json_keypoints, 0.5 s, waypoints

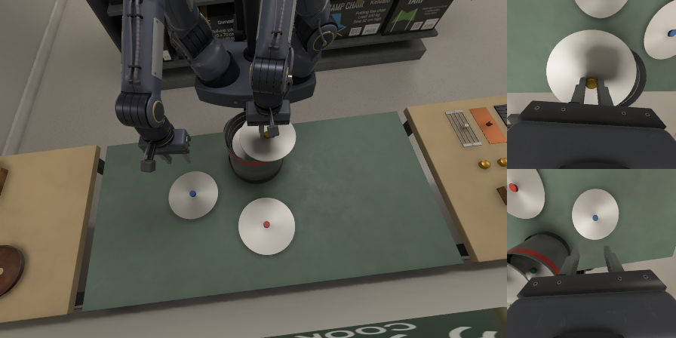R 477 -220 237, 0 0 -100, 0 -100 0, 47. L 396 37 231, 0 0 -100, 1 -100 0, 21. Base. Camera 773 17 831, -40 -3 -92, 1 100 -4
{"right": {"points": [477.2, -219.6, 356.9, 476.6, -186.1, 236.9, 476.9, -252.9, 236.8]}, "left": {"points": [396.1, 37.1, 350.9, 396.2, 16.8, 230.9, 396.0, 57.5, 230.9]}, "base": [0.0, 0.0, 0.000]}

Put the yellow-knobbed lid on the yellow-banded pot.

{"right": {"points": [476.4, -218.9, 357.0, 476.4, -185.9, 236.9, 476.7, -252.8, 237.1]}, "left": {"points": [366.3, -2.0, 326.9, 367.0, -12.4, 207.0, 366.9, 8.2, 206.9]}, "base": [0.1, -0.1, 0.000]}
